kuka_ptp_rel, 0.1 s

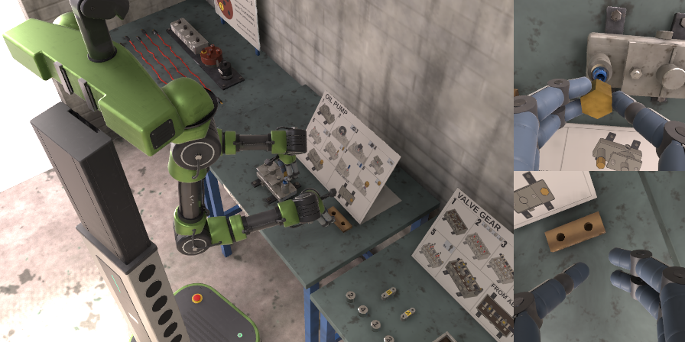R joints 34 -16 111 48 -76 72, 448 -353 987, 44 -16 -88, -48 -87 -8, 18, tips 0 -18 145, 12 17 147, -12 17 146. L joints -45 33 52 -36 -104 -63, 510 -122 976, 1 0 -100, 27 96 0, 18, tips 0 18 145, 12 -16 146, -12 -20 147. Torso joints 817. Base. Camera -474 -1051 2517, 45 49 -75, 68 -73 -8

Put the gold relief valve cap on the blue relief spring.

R: PTP_REL {A1 0.04, A2 0.06, A3 -0.08, A4 0.02, A5 -0.03, A6 -0.03}
R: GRIP(18.1)
L: PTP_REL {A1 -0.03, A2 0.01, A3 -0.06, A4 0.01, A5 0.00, A6 0.04}
L: GRIP(3.7)
L: SET_thumb({thumb_x 0.0, thumb_y 1.8, thumb_z 0.9})
L: SET_index({index_x 0.0, index_y -2.0, index_z 1.0})
L: SET_middle({middle_x 0.0, middle_y -1.4, middle_z 1.0})
